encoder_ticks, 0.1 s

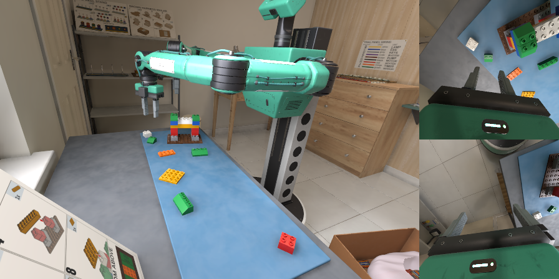R joints 100 67 -90 123 -82 96 -113, 464 -320 192, 0 -1 -100, 18 98 -1, 110. L joints 92 6 -89 71 91 -91 104, 645 -60 142, -1 0 -100, -62 78 1, 44. Torso joints 512. Base. Camera 776 788 401, -40 -82 -40, -91 42 6
3187,2814,1027,3452,1114,3146,763,110,3093,2111,1030,2856,3089,1008,3230,44,512,0,0,2048

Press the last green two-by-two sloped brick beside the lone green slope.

3184,2814,1026,3453,1111,3143,763,110,3069,2107,1007,2842,3076,1038,3306,44,514,0,0,2048
